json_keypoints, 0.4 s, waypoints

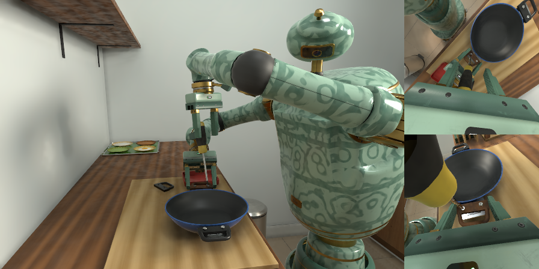R 451 -69 72, 13 81 -57, 99 -17 -1, 71. L 431 -76 234, -4 13 -99, 88 48 3, 58. Base. Camera 621 698 384, -22 -96 -19, -97 22 -1
{"right": {"points": [435.0, -166.2, 139.8, 406.1, -61.1, 72.0, 496.1, -76.2, 71.6]}, "left": {"points": [435.5, -91.4, 352.7, 465.6, -57.0, 235.0, 396.6, -94.3, 232.6]}, "base": [0.0, 0.0, 0.000]}

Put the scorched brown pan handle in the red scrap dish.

{"right": {"points": [435.2, -166.6, 139.2, 411.6, -62.7, 70.6, 491.7, -76.4, 70.4]}, "left": {"points": [436.1, -113.1, 350.9, 457.7, -60.1, 238.4, 395.9, -107.9, 231.3]}}
